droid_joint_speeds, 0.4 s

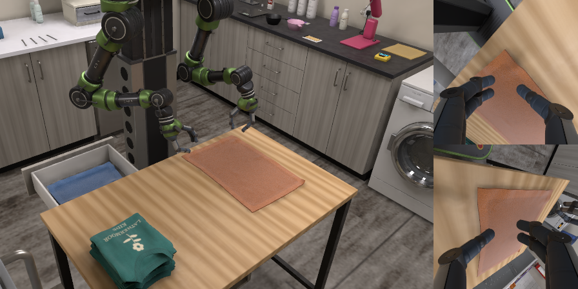R joints -32 -38 142 -15 -85 -62, 287 -67 902, 30 60 -74, -29 80 53, 35, tips 0 -27 145, 12 25 147, -12 25 147. L joints 3 -30 141 -8 -86 -135, 299 199 897, -4 -34 -94, 70 66 -27, 34, tips 0 26 145, 12 -25 147, -12 -26 146. Torso joints 637. Base. Camera 1386 -947 1851, -61 57 -56, 66 75 5

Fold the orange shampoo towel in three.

[-0.09, 0.12, -0.03, -0.14, 0.00, -0.60, 0.72, 0.000, 0.000, 0.000, 0.000, 0.000, 0.000, 0.000, 0.000, 0.000, -0.20, -0.09, 0.03, -0.07, 0.23, -0.18, 0.73, 0.000, 0.000, 0.000, 0.000, 0.000, 0.000, 0.000, 0.000, 0.000, 0.000, 0.000, 0.000, 0.000]
